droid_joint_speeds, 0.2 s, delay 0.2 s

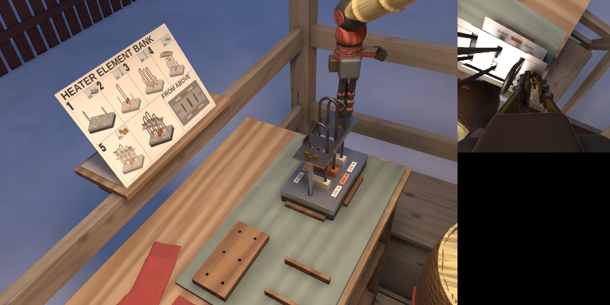R joints 41 6 30 89 0 54 -58, 453 -369 220, 1 0 -100, 29 -96 1, 13. Torso joints 252. Camera 321 606 936, 35 -67 -66, -92 -37 -12

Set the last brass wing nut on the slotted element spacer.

[0.00, 0.04, -0.01, -0.04, 0.00, 0.01, 0.00, 1.00, 0.000]
